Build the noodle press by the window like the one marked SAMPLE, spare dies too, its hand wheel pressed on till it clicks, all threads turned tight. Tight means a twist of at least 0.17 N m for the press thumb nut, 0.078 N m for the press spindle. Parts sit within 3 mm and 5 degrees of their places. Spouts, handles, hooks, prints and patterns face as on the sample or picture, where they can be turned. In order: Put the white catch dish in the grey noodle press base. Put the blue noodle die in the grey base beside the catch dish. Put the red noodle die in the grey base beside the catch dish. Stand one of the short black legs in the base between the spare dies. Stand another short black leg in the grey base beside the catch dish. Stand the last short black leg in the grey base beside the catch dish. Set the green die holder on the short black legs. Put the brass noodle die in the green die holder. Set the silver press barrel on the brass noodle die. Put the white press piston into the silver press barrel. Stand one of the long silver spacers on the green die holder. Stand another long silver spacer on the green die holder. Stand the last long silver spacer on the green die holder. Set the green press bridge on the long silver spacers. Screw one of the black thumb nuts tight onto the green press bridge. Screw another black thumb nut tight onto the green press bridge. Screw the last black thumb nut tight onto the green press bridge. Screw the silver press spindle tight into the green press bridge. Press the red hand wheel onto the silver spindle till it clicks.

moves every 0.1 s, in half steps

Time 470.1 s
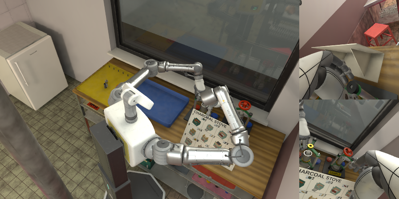C548 R595789490500600500581500558104t509490633i525612635m506613635r489613631e607766400 L588844571500600501471500596031t515473634i525425635m506425635r489456571e497787591

L496496502498430500500t500495499i500502500m500502500r500500499e440486534
L496498502498414500500t500501500i500499500m500499500r500500501
L496496502500408498500
L496498500500408498500t500502501r500500501
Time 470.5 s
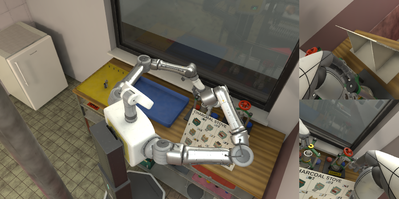C548 R595789490500600500581500558104t509490633i525612635m506613635r489613631e607766400 L587844572499600501424499565030t515472634i525425635m507426635r489456572e484782598

L496498498500410498500
L498496496498418496500t500499500i500502500m500502500
L498496496498432496500t501495500i500506500m500505500e492506503
L498498498500452496500t501494500i500509500m500508500
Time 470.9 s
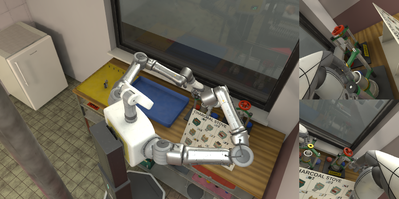C548 R595789490500600500581500558104t509490633i525612635m506613635r489613631e607766400 L587844571500600500401500512028t515472634i525428635m507427635r489456572e478780600

L498498500500474498500i500505500m500504500
Lt500500499m500504500
L498498498t500496499i500502499m500501500
Lt502479494i498510497m500508497r500500498
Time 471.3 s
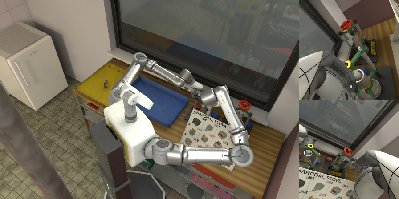C548 R595789490500600500581500558104t509490633i525612635m506613635r489613631e607766400 L587844571501600500400501500023t515471634i526432635m507432635r489456572e478781600

Lt504463486i497518494m499515493r500500497
Lt506455478i497522491m499519490r500500497
L498498498500516500500t506457479r500500497
L500498498500538500500t505457480i496523491r500500497
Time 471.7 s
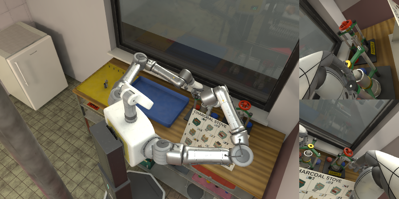C548 R595789491500600500581500558104t509490633i525612635m506613635r489613631e607766400 L587844572500600500400500504017t516467634i528433635m506435634r489456568e477780600

L500498496500552500500t505460481i494522491m500517492r500500497
L500498496502554500500t504462483i494521492m500515493r500500497
L500498498502554500500t504464484i496520492m500514493r500499497
L500498498500556500500t504466486i498519493m500513494r500499497
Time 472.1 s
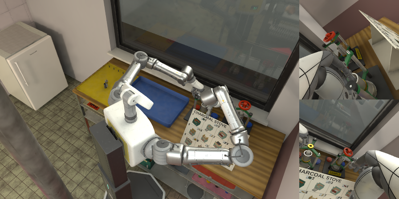C548 R595789490500600500581500558104t509490633i525612635m506613635r489613631e607766400 L587844571500600501408500540018t516467634i525432635m506435634r489456564e479777599

L500498498500546500500t503467486r500499497
L500498496500532500500t503468488m500512495
L500498496500524500500t503469488i497518494m500511495r500499498
L498498498500498500500t503469488
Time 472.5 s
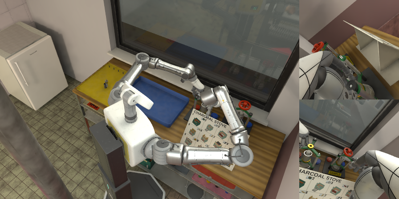C548 R595789491500600500581500558104t509490633i525612635m506613635r489613631e607766400 L587844572500600500421500561018t516468634i526432636m505435634r489455561e482780598

Lt503469488r500499499
Lt502469488
Lt502469488
Lt502469488
Lt502470488
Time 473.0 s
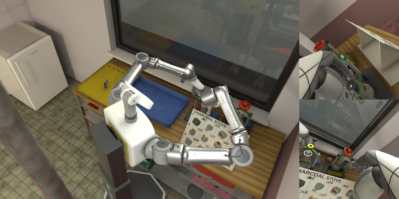C548 R595789490500600500581500558104t509490633i525612635m506613635r489613631e607766400 L587844572500600500418500557018t516468634i526432636m505435634r489454560e482779598

L498498498500514500500t502471489m501510496
L498498498500528500500t502471489
L498498496500526500500t502471489
Lt501472489i497518493m500509496
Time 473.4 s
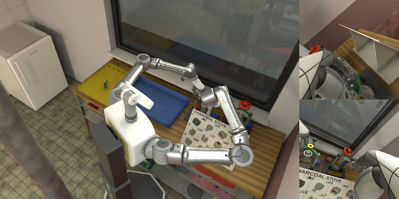C548 R595789491500600500581500558104t509490633i525612635m506613635r489613631e607766400 L588844572500600500427500568017t516467634i526432636m506437634r489454560e484781598

Lt501472490m500507497
Lt501473490m500506497
L496496498500500500500t501472490m500507497
Lt501472490
Lt501473490
Lt501473490
L496498498500500500500t501473490
Lt501473490
